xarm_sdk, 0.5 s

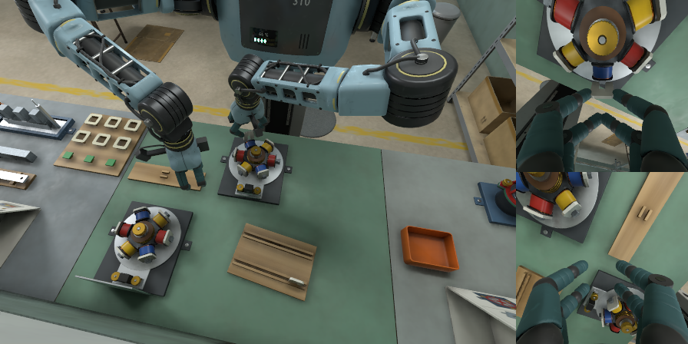R 415 -162 116, -1 0 -100, -90 -44 1, 37, tips 19 -26 131, 19 27 131, -19 26 131, -19 -26 131. L 213 -72 86, -23 -10 -97, 50 -87 -3, 25, tips 19 21 130, 19 -21 131, -19 -5 126, -19 5 126. Base. Camera 704 50 647, -52 -9 -85, -18 98 0
right.set_servo_cartesian([415.1, -161.9, 115.5, 179.5, 0.0, -64.2])
right.set_gripper_position(278)
right.move_thumb(19.0, -26.2, 131.1)
right.move_index(18.6, 26.5, 130.9)
right.move_middle(-18.6, 26.1, 131.2)
right.move_ring(-18.6, -26.2, 131.1)
left.set_servo_cartesian([212.9, -72.5, 86.3, -178.5, 14.3, 30.4])
left.set_gripper_position(192)
left.move_thumb(18.6, 20.6, 130.0)
left.move_index(18.6, -20.9, 130.8)
left.move_middle(-18.6, -5.2, 126.5)
left.move_ring(-18.6, 5.1, 126.5)
base.move(0.0, 0.0, 0.0)

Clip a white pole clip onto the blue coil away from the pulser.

right.set_servo_cartesian([415.0, -162.0, 115.5, 179.5, 0.0, -64.2])
right.set_gripper_position(276)
right.move_index(18.6, 26.8, 130.7)
right.move_middle(-18.6, 26.1, 130.8)
right.move_ring(-18.6, -26.3, 130.4)
left.set_servo_cartesian([215.8, -70.5, 68.5, -178.6, 14.2, 30.2])
left.set_gripper_position(78)
left.move_thumb(18.6, -2.0, 121.2)
left.move_index(19.6, 15.1, 111.8)
left.move_middle(-18.6, 13.3, 114.9)
left.move_ring(-18.6, -12.9, 115.8)
base.move(-0.2, -0.1, 0.0)
